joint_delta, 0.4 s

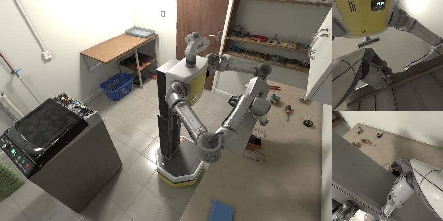R joints 77 54 -59 127 95 -65 85, 490 11 1188, -58 40 -71, 81 36 -46, 104, tips 6 -32 119, 25 134 120, 6 134 120, -11 135 116. L joints 74 47 -114 110 -120 -98 96, 413 45 1221, 54 -51 67, 83 23 -50, 0, tips 17 -43 133, 25 -54 136, 7 -55 135, -11 -47 60. Torso joints 819. Base. Camera 514 -859 1928, -44 57 -70, 80 59 -3

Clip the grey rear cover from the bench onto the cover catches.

R491493490518473508522500t500500500i500500500m500500500r500500500 L500499501499499499499501t499460477i493524487m498523484r500500500 B500500500
